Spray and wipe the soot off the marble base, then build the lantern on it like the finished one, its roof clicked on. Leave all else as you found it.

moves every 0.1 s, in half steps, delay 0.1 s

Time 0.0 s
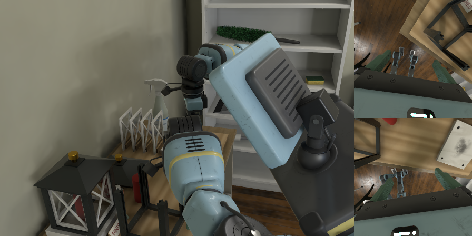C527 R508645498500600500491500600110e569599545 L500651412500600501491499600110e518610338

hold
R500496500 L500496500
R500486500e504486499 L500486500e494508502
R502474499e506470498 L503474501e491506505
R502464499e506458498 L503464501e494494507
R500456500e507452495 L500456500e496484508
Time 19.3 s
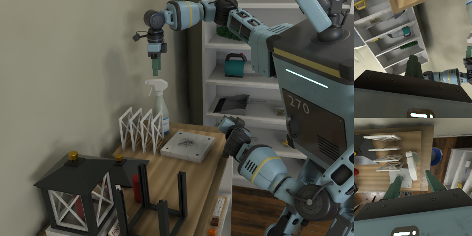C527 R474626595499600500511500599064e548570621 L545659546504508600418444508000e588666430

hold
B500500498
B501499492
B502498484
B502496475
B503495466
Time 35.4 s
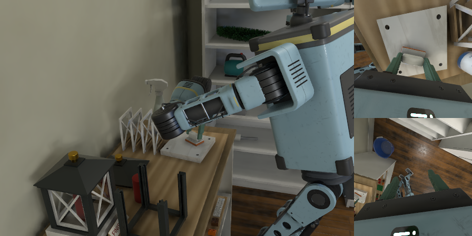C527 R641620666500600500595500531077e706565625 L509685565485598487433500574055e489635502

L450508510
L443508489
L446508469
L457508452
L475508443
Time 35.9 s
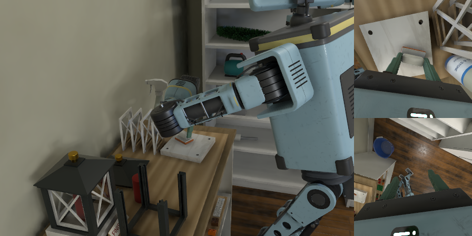C527 R641620667500600500595500531077e706565625 L496685564485598487433500575055e486632495

L495508442
L516508451
L536508465
L548508475
L554508480
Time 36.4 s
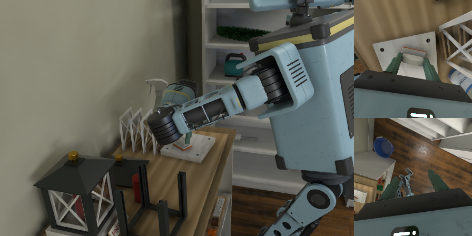C527 R641620666500600500595500531077e706565625 L499685552484598487433499574055e486633486

L557508481
L558508483
L544508486
L522508492
hold
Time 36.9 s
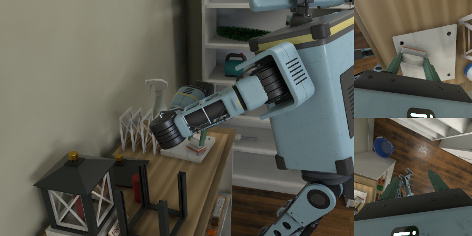C527 R641620667500600500595500531077e706565625 L511685549484598487433499574055e488636486

hold
L499478498
L495454493499498498500
L469440475500492500500e479454472
R500500500 L446442454500484500500e475434443
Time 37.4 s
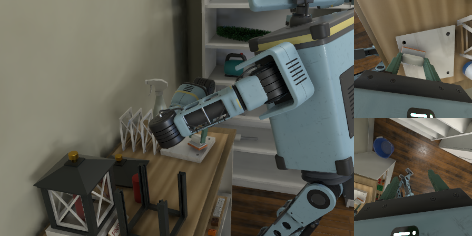C527 R641620667500600500595500531077e706565625 L511679548485598487432500574055e485632484

L432446444499480498500e483440425
L426452440499480498500e494452421
L423462437500480500500e502458420
L422468435500480500500
L420476436500480500500
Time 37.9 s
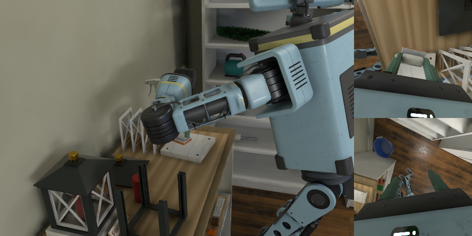C527 R641620667500600500595500531077e706565625 L491666531489598485420500560055e484618462

L418486435500480500500
L417494433498480501500
L417498433498480501500
L417500433500480500500
L417502433501480502500
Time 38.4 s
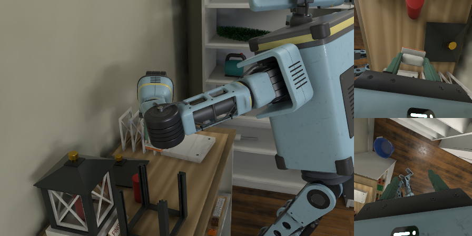C527 R641620667500600500595500531077e706565625 L468663513493598482410501543055e489611446

L419502432499480503500
L417500433500480500500
L417500433500480500500
L420508436499478503500e504490492
L432532444499476503500
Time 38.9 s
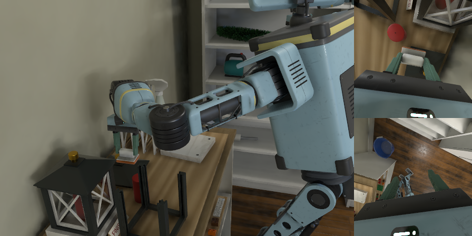C527 R641620667500600500595500531077e706565625 L445663494496598481403501525055e491608441

L448560458500476500500
L472584476500478500500
L491590493499482503500
L502576499499490503500
L503554497500496500500
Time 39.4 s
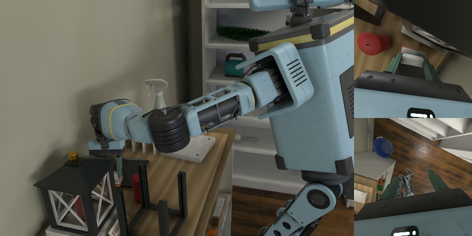C527 R641620667500600500595500531077e706565625 L436680486500598481400501506055e490613444

L502542495
L500534496
L500520496
hold
hold
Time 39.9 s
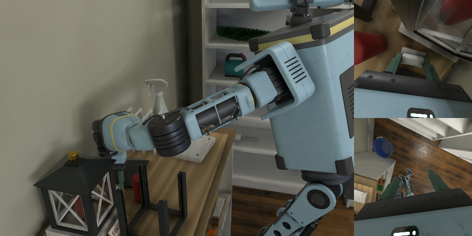C527 R641620667500600500595500531077e706565625 L436691485500598480400501504055e490616445

hold
hold
L500500500500498500519
L501498502
L501496502
L499492503
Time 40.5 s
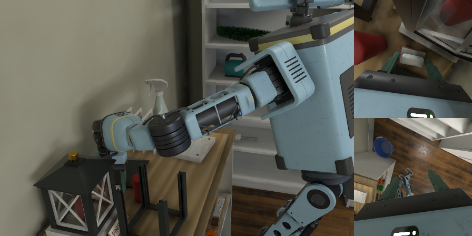C527 R641620667500600500595500531077e706565625 L436690485500598480400500503074e490616445

L500478504
L500460506502502499500
L502434506502504499500
L508414504504506499476
L514406497506510498500
